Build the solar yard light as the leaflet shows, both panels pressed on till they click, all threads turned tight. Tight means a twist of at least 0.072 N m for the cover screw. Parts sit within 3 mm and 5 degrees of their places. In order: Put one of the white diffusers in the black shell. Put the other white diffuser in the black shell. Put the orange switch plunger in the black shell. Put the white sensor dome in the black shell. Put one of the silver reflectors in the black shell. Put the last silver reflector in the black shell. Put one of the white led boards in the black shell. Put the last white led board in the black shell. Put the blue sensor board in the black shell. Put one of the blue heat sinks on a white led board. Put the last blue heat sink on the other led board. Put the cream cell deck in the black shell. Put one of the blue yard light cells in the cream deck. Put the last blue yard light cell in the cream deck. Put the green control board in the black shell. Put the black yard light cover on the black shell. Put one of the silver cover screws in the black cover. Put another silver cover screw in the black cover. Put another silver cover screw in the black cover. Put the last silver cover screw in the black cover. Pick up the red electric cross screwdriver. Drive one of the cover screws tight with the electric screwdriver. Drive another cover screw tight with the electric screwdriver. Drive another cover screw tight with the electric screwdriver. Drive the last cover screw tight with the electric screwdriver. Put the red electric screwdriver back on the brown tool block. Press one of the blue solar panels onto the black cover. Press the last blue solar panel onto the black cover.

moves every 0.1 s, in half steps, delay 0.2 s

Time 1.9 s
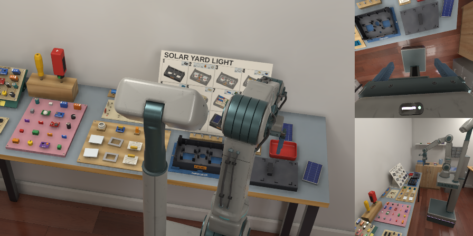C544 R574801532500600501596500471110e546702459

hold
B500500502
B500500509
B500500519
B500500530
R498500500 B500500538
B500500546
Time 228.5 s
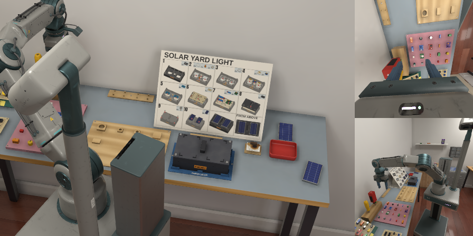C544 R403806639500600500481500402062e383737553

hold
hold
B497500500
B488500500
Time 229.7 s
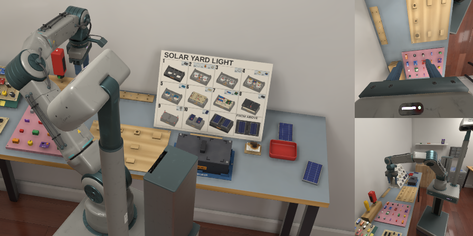C544 R436805621500600500480500402062e414736536

R498500500 B446501499
B456500500
B468500501
B481500501
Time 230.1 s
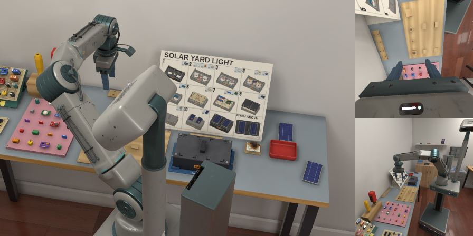C544 R455805611500600500479500402062e434736526

B493500499
B500500494
B501500485
B500500474
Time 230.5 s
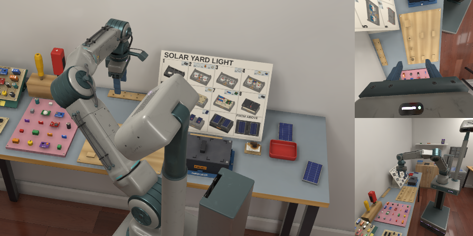C544 R461805608500600500479500402062e439736524

R504500500 B500500464
B500500455
R502500500 B500500447
B500500440
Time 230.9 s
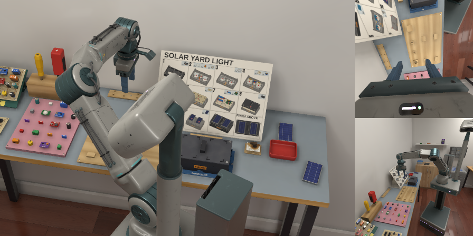C544 R473805611500600500472500404062e444736530

B500500434
R500500502 B500500428
B500500423
R502500500 B500500418
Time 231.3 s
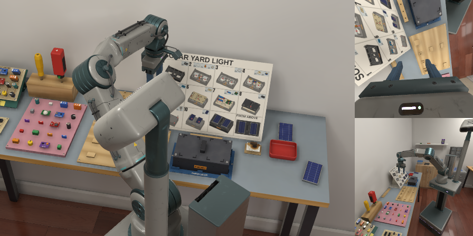C544 R499805615500600500455500411062e457736541

B500500415
R502500500500502500500 B499500414
B499500414
B500500415
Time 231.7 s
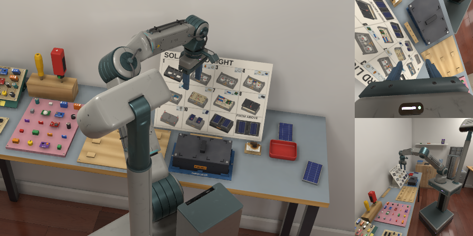C544 R534805613500600500435500424062e476736551

B500500416
R498500500 B500500419
B500500424
B500500429
